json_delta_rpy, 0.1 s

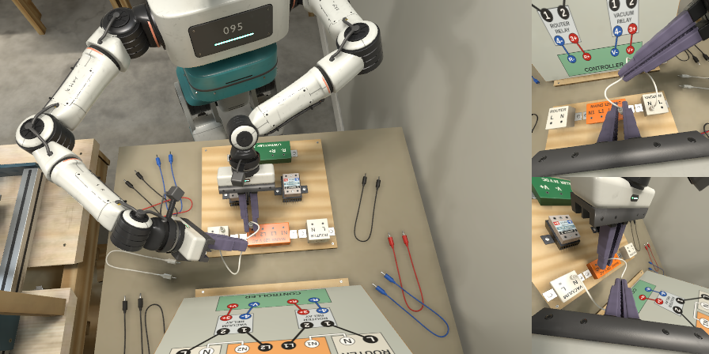R 590 -154 144, 21 68 -70, 71 39 58, 2. L 542 -113 96, 53 -17 -83, -30 -96 0, 11. Base. Camera 780 -145 930, -38 13 -91, 36 93 -2

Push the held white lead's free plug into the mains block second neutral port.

{"right": {"position": {"x": 0.6, "y": -0.1, "z": -5.1}, "rotation": {"roll": 0.0, "pitch": -0.5, "yaw": 0.4}, "grip": 0.00}, "left": {"position": {"x": 0.1, "y": -0.1, "z": -4.5}, "grip": 0.00}}
